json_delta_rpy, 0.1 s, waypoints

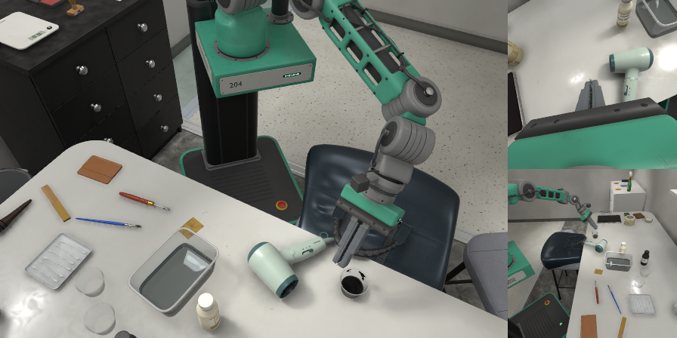R 733 23 120, 33 -47 -82, -85 -52 -4, 4. Camera 1061 -261 838, -63 19 -75, 28 96 1

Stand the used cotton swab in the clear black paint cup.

{"arm": {"position": {"x": 31.8, "y": 14.7, "z": -10.8}, "rotation": {"roll": -2.7, "pitch": 1.1, "yaw": 2.9}, "grip": 0.00}}
